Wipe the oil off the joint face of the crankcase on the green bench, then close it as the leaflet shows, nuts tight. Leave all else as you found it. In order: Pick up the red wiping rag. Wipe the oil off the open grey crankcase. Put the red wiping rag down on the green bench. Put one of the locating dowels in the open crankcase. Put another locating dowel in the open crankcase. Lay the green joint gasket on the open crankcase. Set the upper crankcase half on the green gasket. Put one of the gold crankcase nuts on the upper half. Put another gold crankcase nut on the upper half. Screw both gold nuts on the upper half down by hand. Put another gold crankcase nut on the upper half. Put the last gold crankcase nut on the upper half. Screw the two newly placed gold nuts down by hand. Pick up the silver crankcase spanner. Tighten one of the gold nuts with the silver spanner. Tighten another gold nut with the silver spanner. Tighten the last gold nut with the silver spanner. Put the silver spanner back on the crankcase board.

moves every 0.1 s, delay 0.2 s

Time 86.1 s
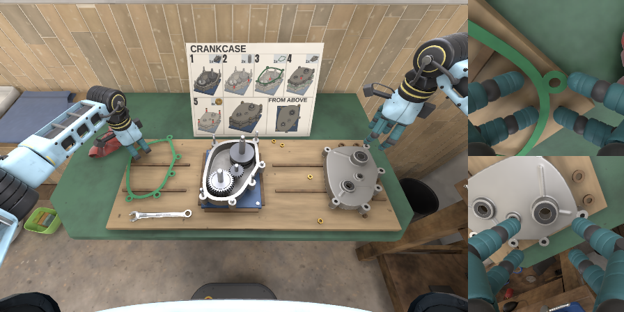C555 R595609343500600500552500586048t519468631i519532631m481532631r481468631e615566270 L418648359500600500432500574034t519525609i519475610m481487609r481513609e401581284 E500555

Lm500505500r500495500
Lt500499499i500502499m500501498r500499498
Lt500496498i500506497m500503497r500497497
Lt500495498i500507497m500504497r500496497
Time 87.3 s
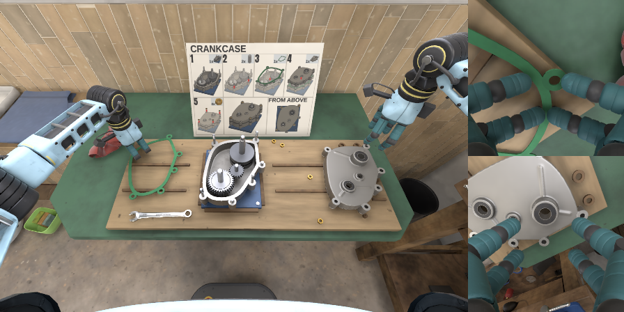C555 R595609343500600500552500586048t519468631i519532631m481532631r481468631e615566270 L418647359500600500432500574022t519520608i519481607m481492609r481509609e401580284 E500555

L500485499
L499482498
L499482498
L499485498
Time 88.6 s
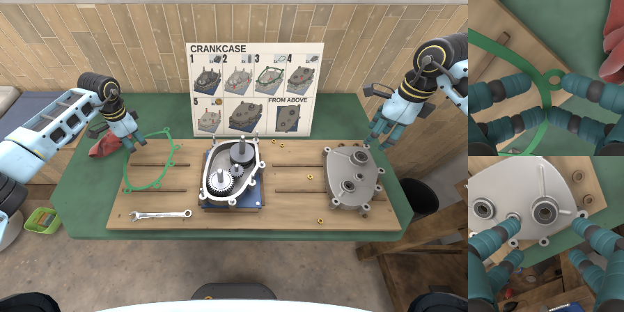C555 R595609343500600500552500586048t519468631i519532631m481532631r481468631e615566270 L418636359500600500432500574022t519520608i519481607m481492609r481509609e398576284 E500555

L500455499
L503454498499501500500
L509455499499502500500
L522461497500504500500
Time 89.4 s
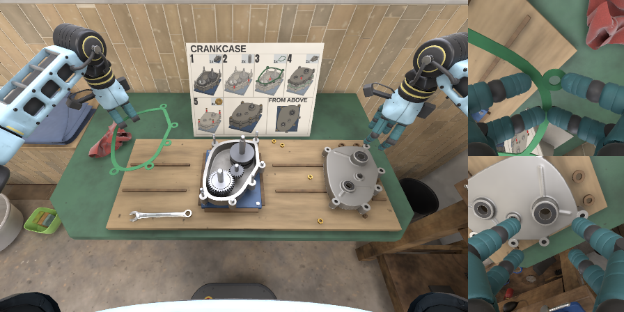C555 R595609343500600500552500586048t519468631i519532631m481532631r481468631e616566270 L426609358500600501436499577022t519520608i519481607m481492609r481509609e398569288 E500555

L554499495501509499500
L554499495501509499500
L554500495501509499500
L554499495501509499500
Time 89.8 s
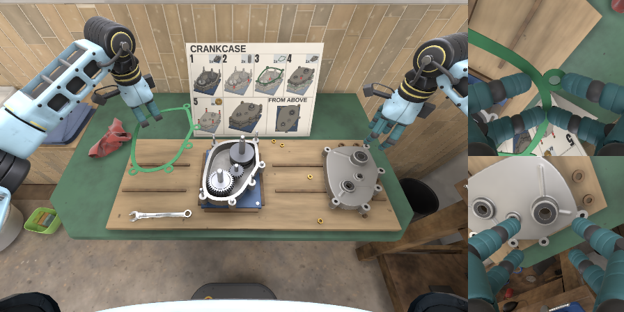C555 R595609343500600500552500586048t519468631i519532631m481532631r481468631e615566270 L444608357500600502445498583022t519520608i519481607m481492609r481509609e405570293 E500555

L553500495501509499500m500506495
L553500494501509499500
L553499495501509499500
L553499495502510499500
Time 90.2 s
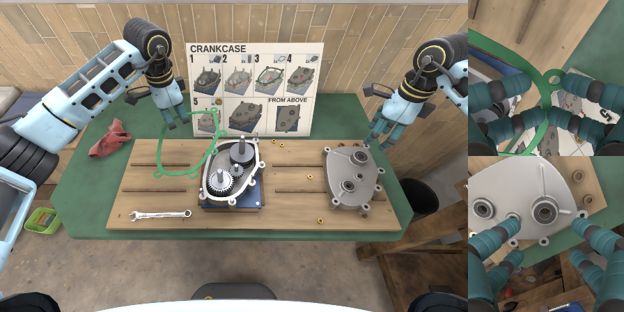C555 R595609343500600500552500586048t519468631i519532631m481532631r481468631e615566270 L463608356501600503454498589022t519520608i519481607m481492609r481509609e415570297 E500555

L551500495502509499500
L544504495501508499500
L535508496501506499500
L521517497
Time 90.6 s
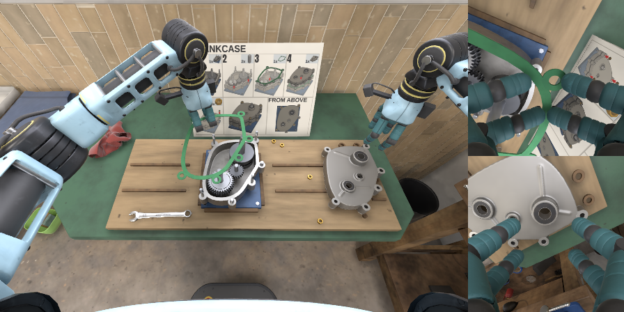C555 R595609343500600500552500586048t519468631i519532631m481532631r481468631e615566270 L481608354501600504464496593022t519520608i519481607m481492609r481509609e426570301 E500555

L509525498e509513497
L501526498
L499523498
L499513498
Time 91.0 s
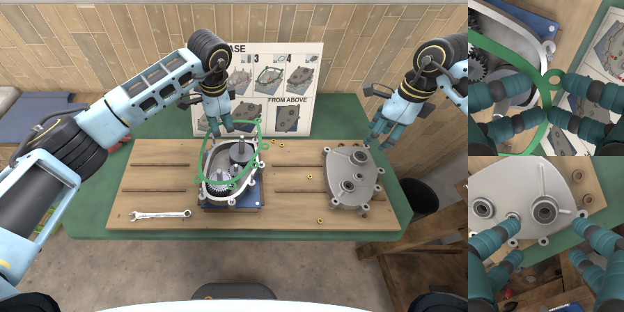C555 R594609343500600500552500586048t519468631i519532631m481532631r481468631e615566270 L488614354502600505468496595022t519520608i519481607m481492609r481509609e430573301 E500555

hold
L499501499
hold
hold
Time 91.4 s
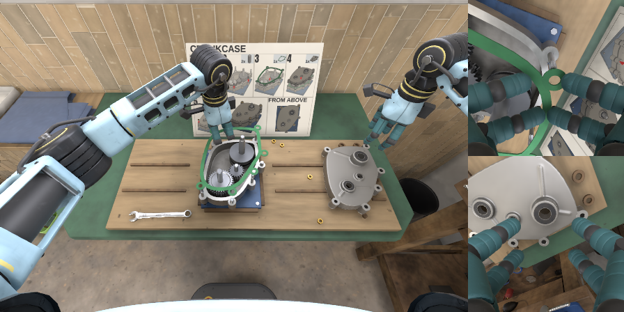C555 R595609343500600500552500586048t519468631i519532631m481532631r481468631e615566270 L489619353502600505468496595022t519520608i519481607m481492609r481509609e430575300 E500555

hold
hold
hold
L498499499
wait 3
L499504499500501500500
L499508498501501500500
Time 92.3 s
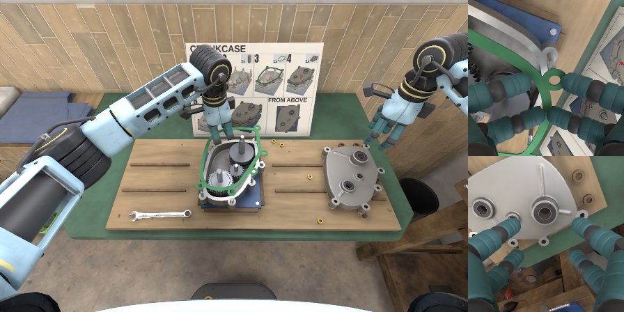C555 R595609343500600500552500586048t519468631i519532631m481532631r481468631e615566270 L488619354502600505468496595022t519520608i519481607m481492609r481509609e430575300 E500555

L499510498
L499510498
L499511499
L499512499
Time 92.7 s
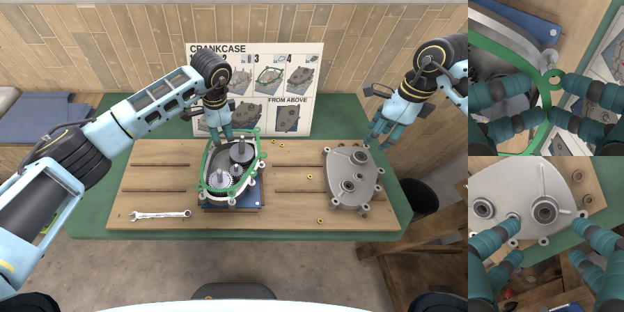C555 R595609343500600500552500586048t519468631i519532631m481532631r481468631e615566270 L488622354502600506469495595022t519520608i519481607m481492609r481509609e430576300 E500555

L499514499
L498515499
L498515499
L499513498
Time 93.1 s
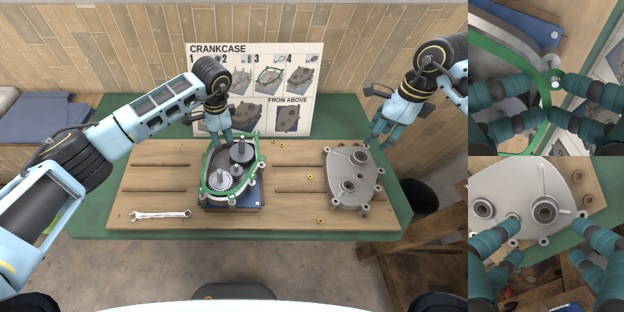C555 R595609343500600500552500586048t519468631i519532631m481532631r481468631e615566270 L488626354502600505469495595022t519520608i519481607m481492609r481509609e430577299 E500555

L499510498
L499508499
L499505499
hold
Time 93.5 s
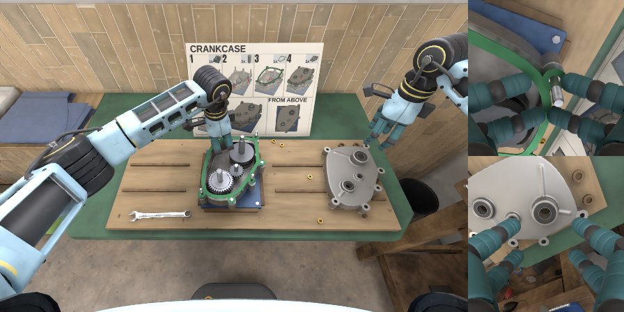C555 R595609343500600500552500586048t519468631i519532631m481532631r481468631e615566270 L488631354502600505469495595022t519520608i519481607m481492608r481509609e431579298 E500555

hold
hold
R499505499 Lt500499499i500502499m500504497r500495497
R499513499 Li500501500m500502499r500498499
